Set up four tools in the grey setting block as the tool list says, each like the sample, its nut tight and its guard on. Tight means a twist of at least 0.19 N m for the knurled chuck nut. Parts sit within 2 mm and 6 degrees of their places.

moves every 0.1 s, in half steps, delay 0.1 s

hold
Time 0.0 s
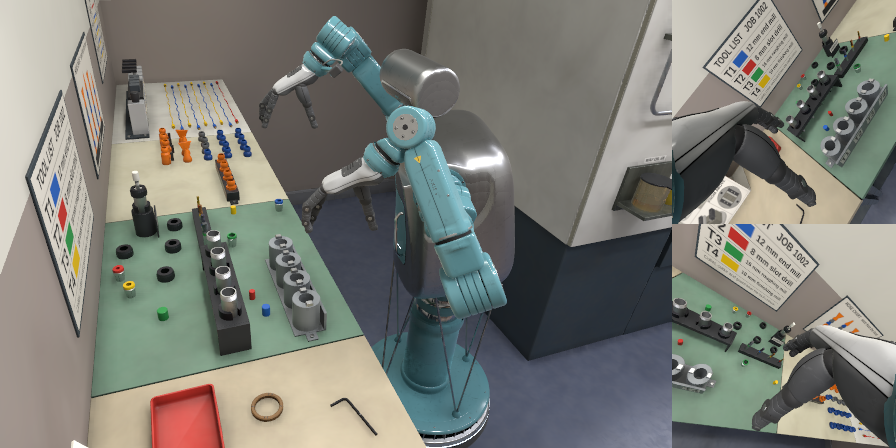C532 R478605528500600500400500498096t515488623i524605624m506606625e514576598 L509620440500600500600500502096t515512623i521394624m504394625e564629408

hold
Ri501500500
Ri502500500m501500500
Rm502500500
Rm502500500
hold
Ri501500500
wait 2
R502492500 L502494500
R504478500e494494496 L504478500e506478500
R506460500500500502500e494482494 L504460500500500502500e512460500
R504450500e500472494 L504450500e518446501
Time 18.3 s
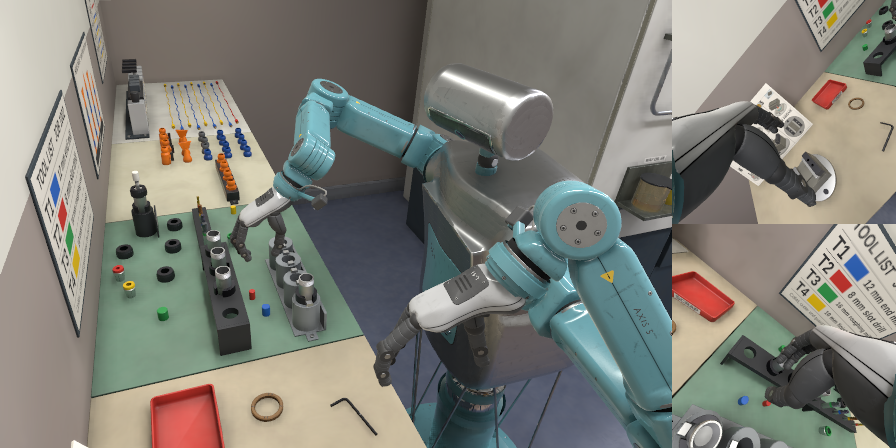C532 R461645451501600500403501478039t515520624i523574625m506574625e498594530 L534608346500600500599500517096t515512623i521394624m504394625e598614324

R411520510
R436530507500498502500
R464540503
R486538499
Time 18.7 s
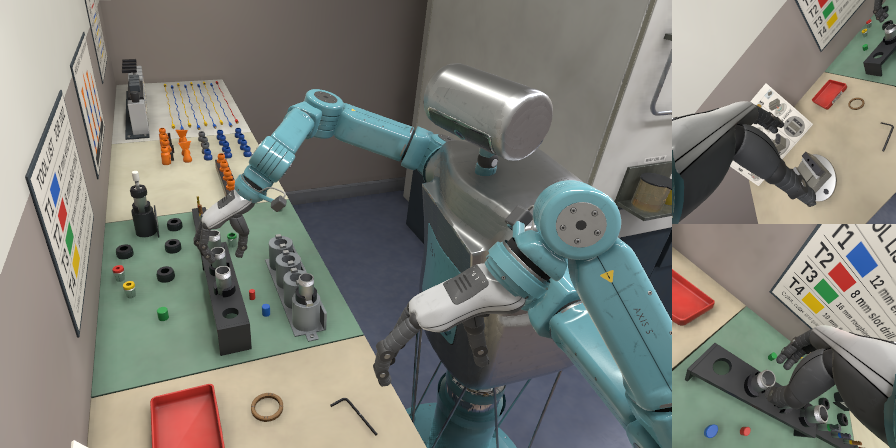C532 R449652452500600500403500476039t515520624i523574625m506574625e496600529 L534608346500600500599500517096t515512623i521394624m504394625e598614324

R496524500e498508500
R500510500e500500500
Re500496498
hold
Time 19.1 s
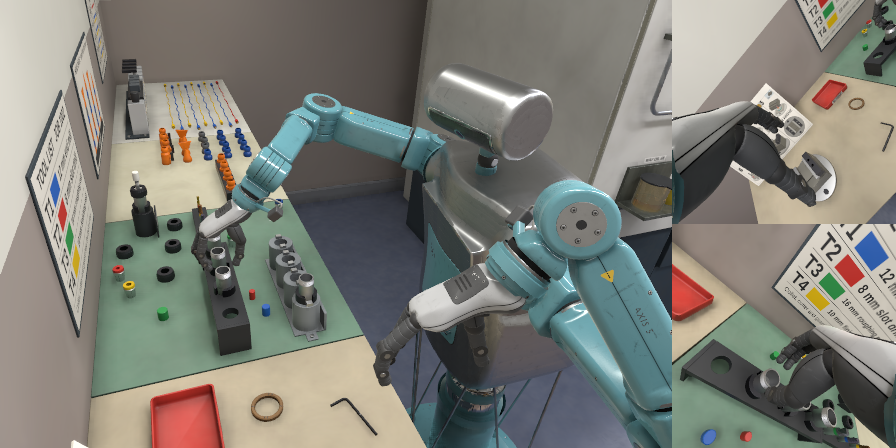C532 R449654452500600500403500477039t515520624i523574625m506574625e496601529 L535608346500600500599500517096t515512623i521394624m504394625e598614324

hold
hold
hold
hold
R500512500
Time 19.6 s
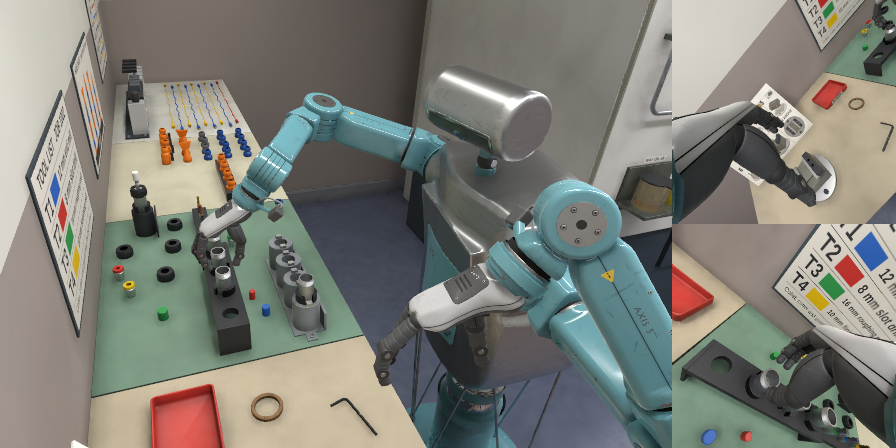C532 R449654452500600500403500477039t515520624i523574625m506574625e496601529 L535608346500600500599500517096t515512623i521394624m504394625e598614324

R500524500
R500538500
R500542500t500502500i500497500m500497500
R500532500t500505500i500495500m500495500
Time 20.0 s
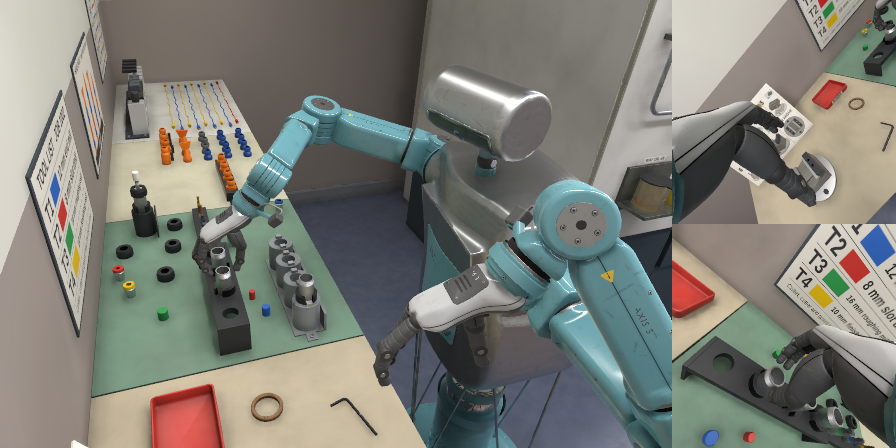C532 R449661452500600500403500477038t515520624i523573625m506573625e495605528 L534608346500600500599500517096t515512623i521394624m504394625e598614324

R500516500m500495500
R500506500t500504500i500496500m500496500
Rt500499500i500499500m500499500
Rt500505499i500497499m500497499
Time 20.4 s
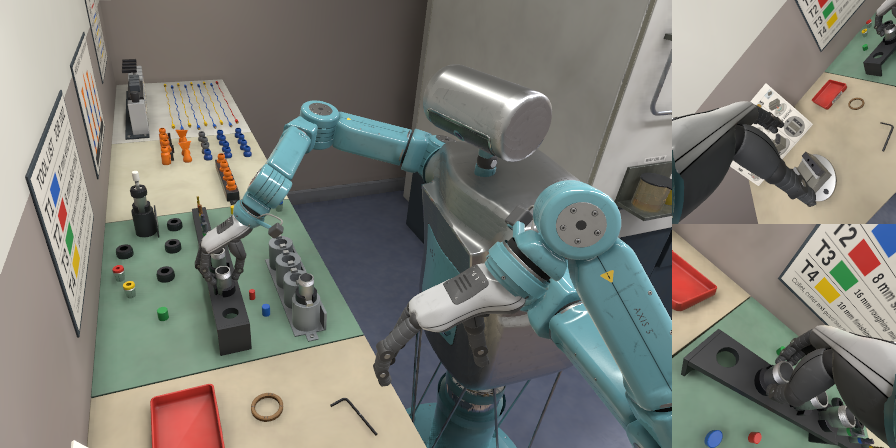C532 R449663452500600500403500477030t515524624i523568625m506568625e495606528 L534608346500600500599500517096t515512623i521394624m504394625e598614324

Rt501515496i499492498m500492497
Rt502525492i499488496m499488495
Rt503525491i499487496m499488495
Rt503525492m499488496
Ri498487497m500488496
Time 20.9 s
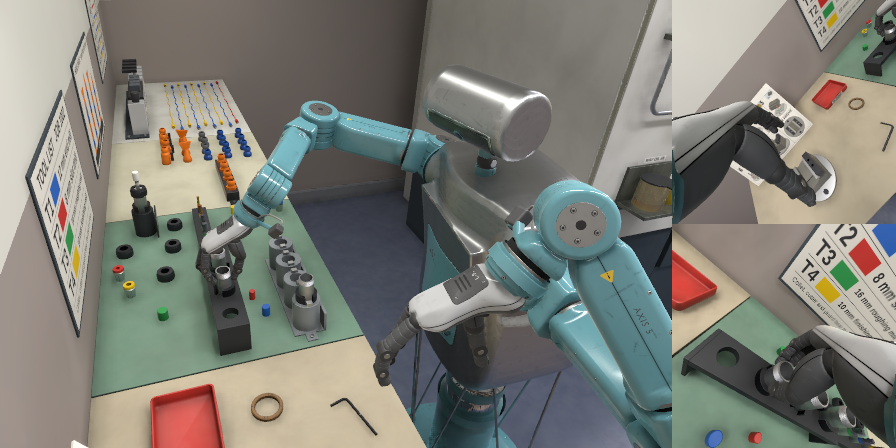C532 R449663452500600500403500476024t515528623i524566625m506566624e495606529 L534608346500600500599500517096t515512623i521394624m504394625e598614324

hold
hold
R500490500
R500478500
R500454500
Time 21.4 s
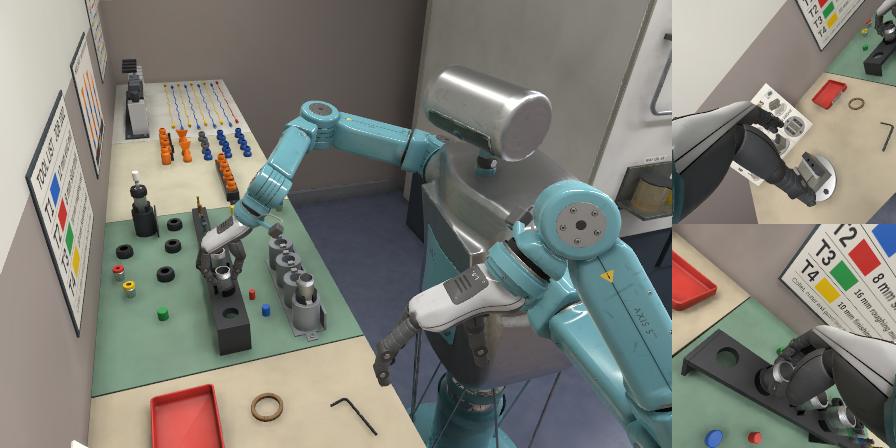C532 R449662452500600500403500477024t515528624i524566625m506566625e495605529 L534608346500600500599500517096t515512623i521394624m504394625e598614324

R500432500e508464498
R500414500e510454494
R502408498e512458498
R512422502500494500500e510470506
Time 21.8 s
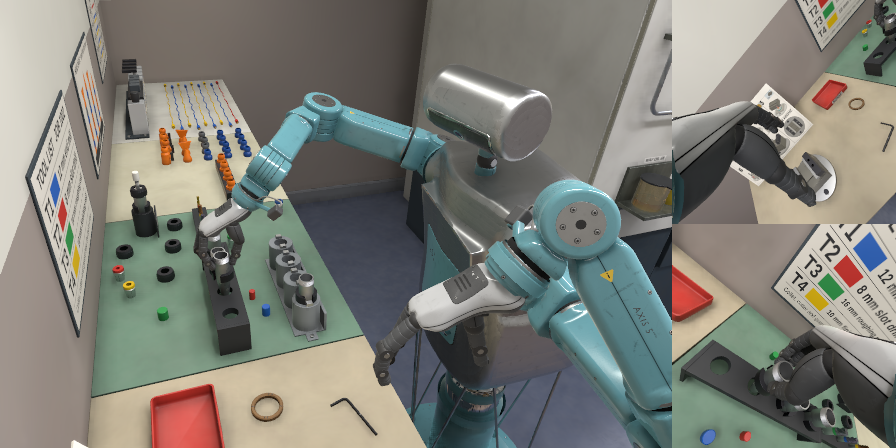C532 R449648452500600500403500477024t515528624i524566625m506566625e497598528 L534608346500600500599500517096t515512623i521394624m504394625e598614324

R526440509500488500500e513474521
R541458516500478500500e515478535
R553466520500470500500
R563470523500466500500
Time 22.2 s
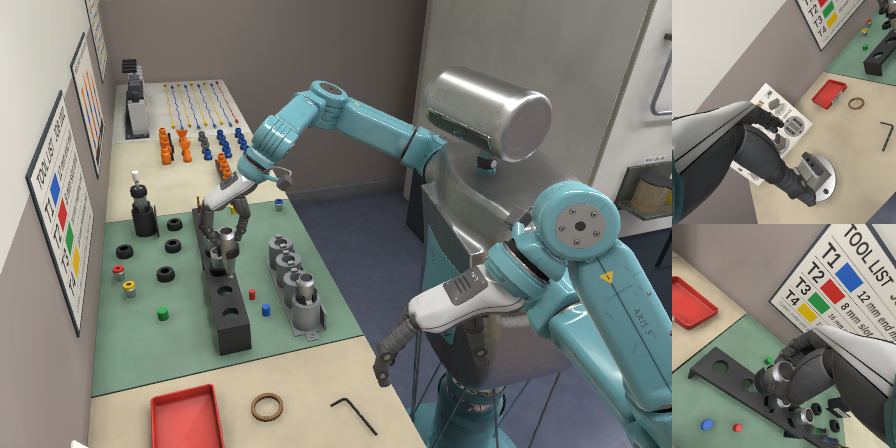C532 R455637454500600500406500465023t515528624i524566625m506566625e500594535 L534608346500600500599500517096t515512623i521394624m504394625e598614324

R567480525500466500500
R567488523500464498500
R567492523500464498500
R567496525500464498500
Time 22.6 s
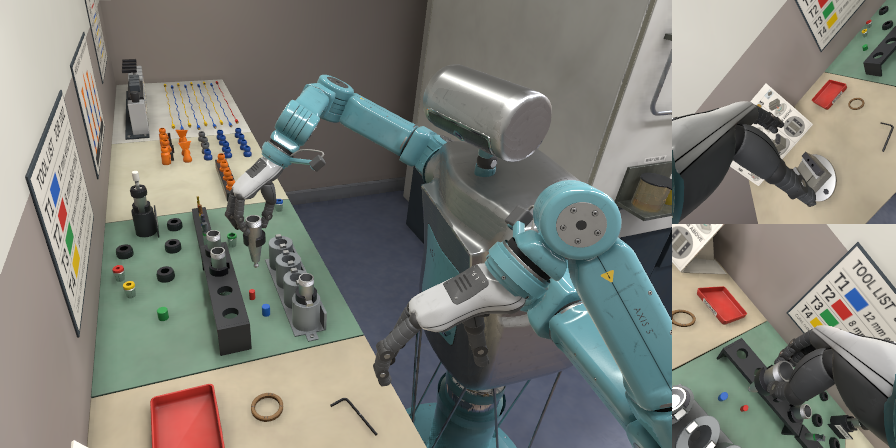C532 R469634459500600500418499443023t515528624i524566625m506566625e503595547 L534608346500600500599500517096t515512623i521394624m504394625e598614324

R567502525500464498500e520512549
R561510523500466498500e520510543
R553518518500472500500
R537528514500480500500
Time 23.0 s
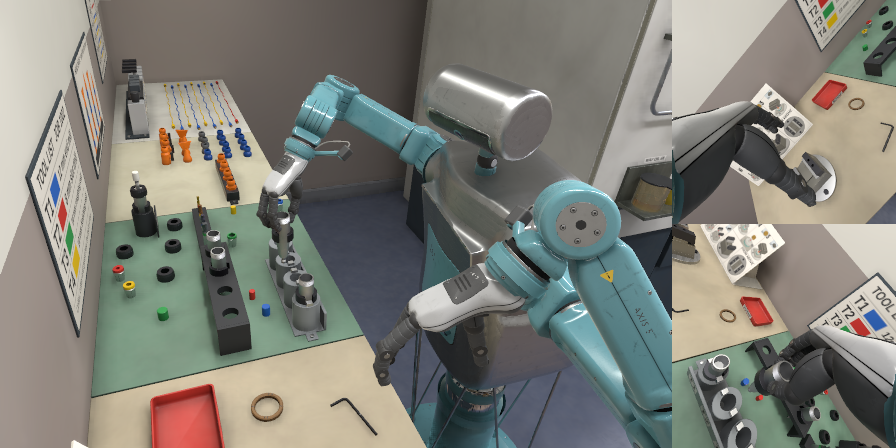C532 R483635464500600499435499424023t516528624i524566625m506566625e507598556 L534608346500600500599500517096t515512623i521394624m504394625e598614324

R522532507500488498500
R510524502
R504512500
hold
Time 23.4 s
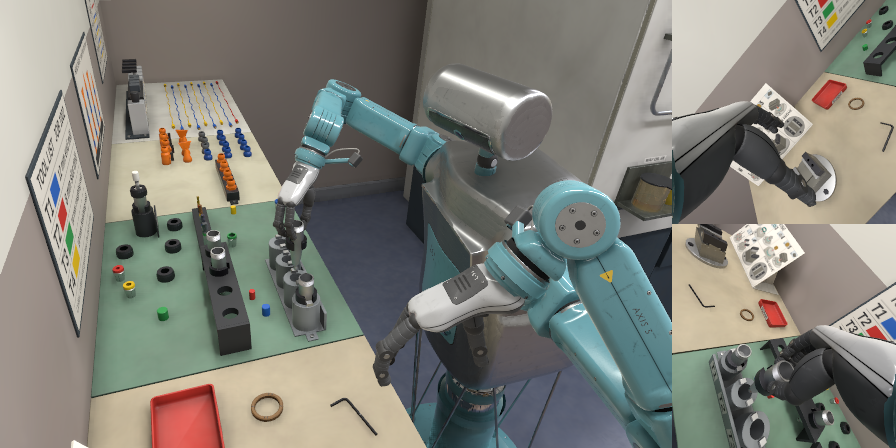C532 R487642466500600500441500420023t516528624i524566625m506566625e508601558 L534608346500600500599500517096t515512623i521394624m504394625e598614324

hold
hold
hold
hold
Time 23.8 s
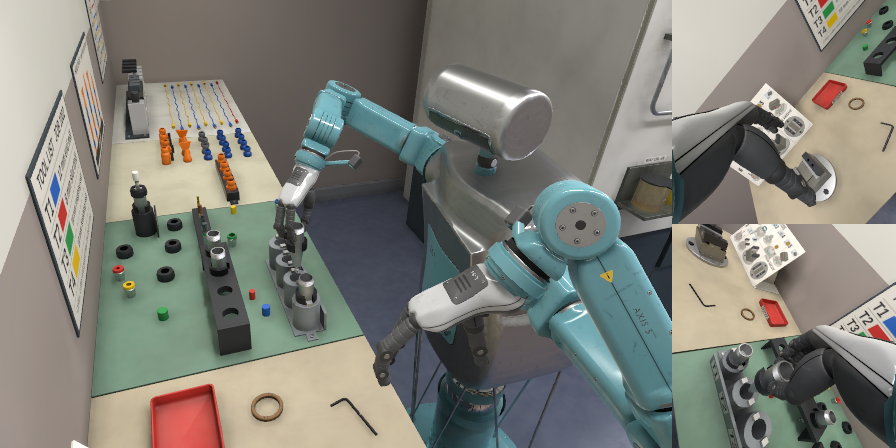C532 R487642466500600500441500420023t516528624i524566625m506566625e508601558 L534608346500600500599500517096t515512623i521394624m504394625e598614324

R500506502498490500500i498486495
R500516504498484500500
R500522504496488500500
R502526502
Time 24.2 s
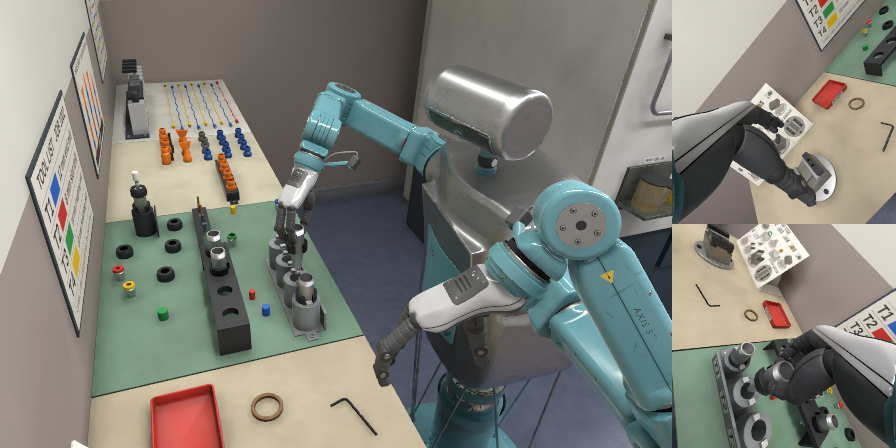C532 R487645466501600498447499415023t516528624i524566625m506566625e508604560 L534608346500600500599500517096t515512623i521394624m504394625e598614324

R502536500
R502548500
R500554500
R500554500498500500500e498522500
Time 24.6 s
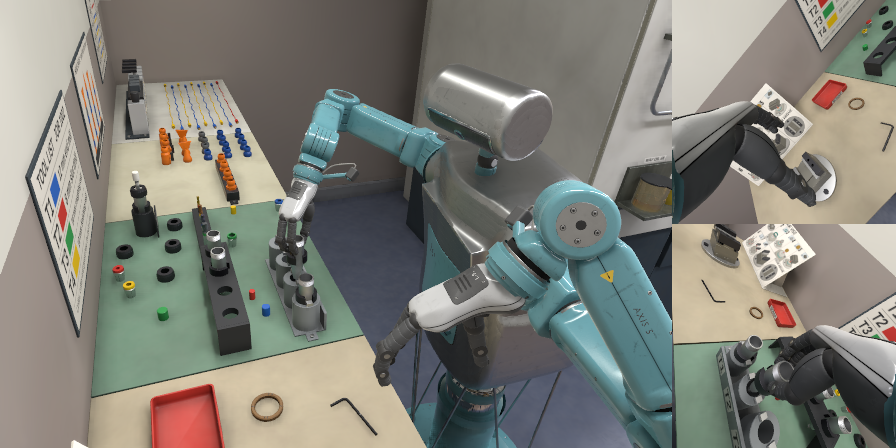C532 R487653466501600498447498415023t516528624i524566625m506566625e507609561 L534608346500600500599500517096t515512623i521394624m504394625e598614324

R500540500e500514502
R502524500
R500512500500500500500
R500508500
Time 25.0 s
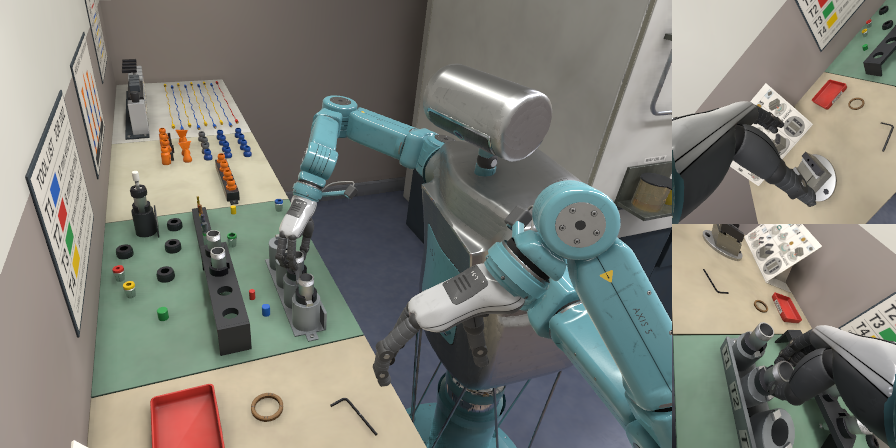C532 R487662466501600497447498415023t516528624i524566625m506566625e507612561 L534608346500600500599500517096t515512623i521394624m504394625e598614324

hold
hold
hold
R500500500t501513497i498493498m500494498
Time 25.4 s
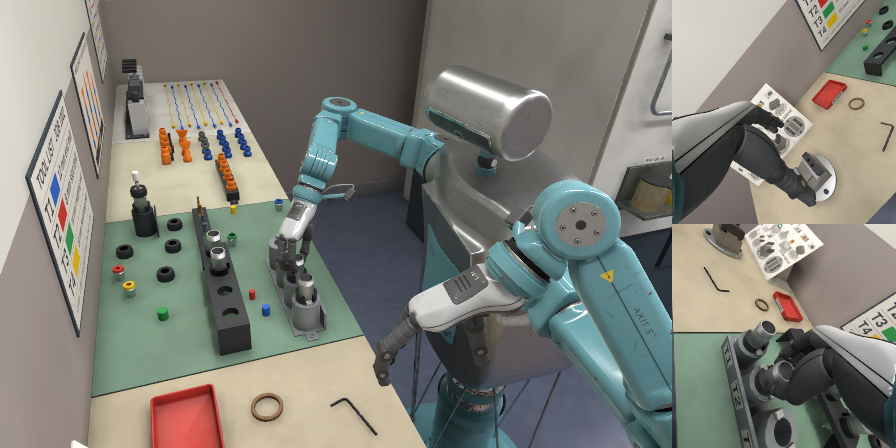C532 R487663466501600497447498415024t516527624i524566625m506566625e507612561 L534608346500600500599500517096t515512623i521394624m504394625e598614324

R502498500t500501500i500499500m500499500
Rt500499500i500501500m500501500
Rt500499500i500501500m500502500
R500500500t500499500i500502500m500502500
Rt500498500i500503500m500502500
Rt500494500i500506500m500505500
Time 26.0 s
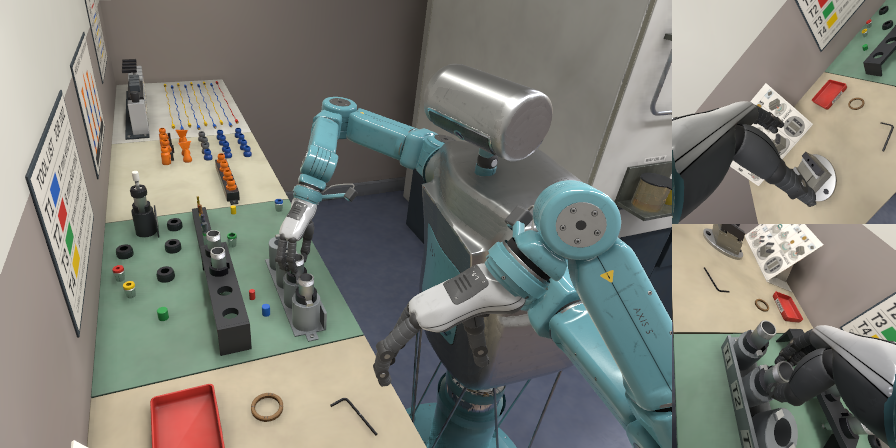C532 R487662466501600497447498415031t515524624i525570625m506569626e507612561 L535608346500600500599500517096t515512623i521394624m504394625e598614324

Ri500504500
hold
Rt500499500i499501500
R500494500502500500500
R500482500
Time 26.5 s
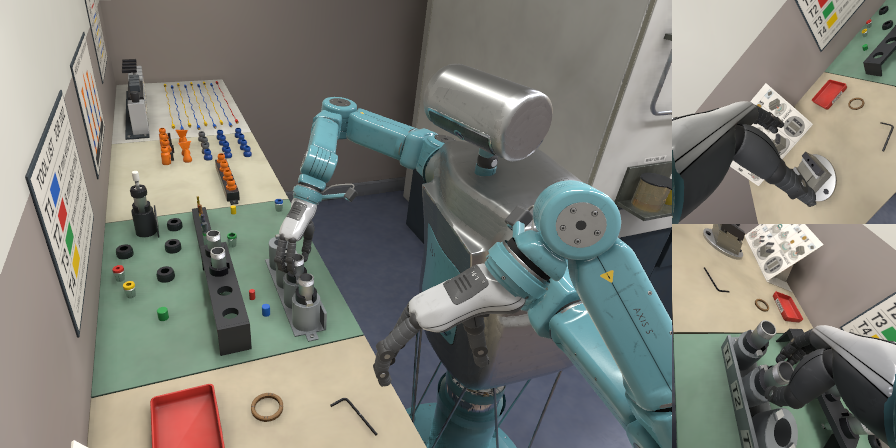C532 R487662466501600497447498415039t515520624i524573625m506573626e507612561 L534608346500600500599500517096t515512623i521394624m504394625e598614324

R494468500504500500500
R484458501504500500500
R462452502504500502500
R434454505502502502500
